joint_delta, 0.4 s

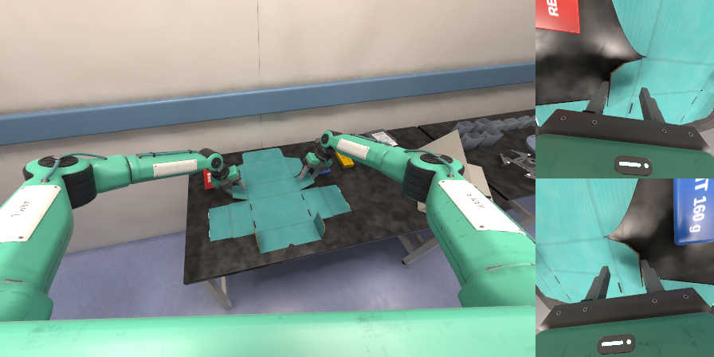R joints 72 23 -97 45 111 -66 2, 735 -199 44, -9 36 -93, 18 -91 -37, 50. L joints 75 29 -106 75 97 -47 52, 668 117 45, 6 -35 -93, 18 -92 36, 51. Torso joints 742. Base. Head -1 49. Camera 135 -2 730, 66 -2 -75, -3 -100 0

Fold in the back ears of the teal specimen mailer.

R498508537527544485496499 L494500535505551530463499 B500500500
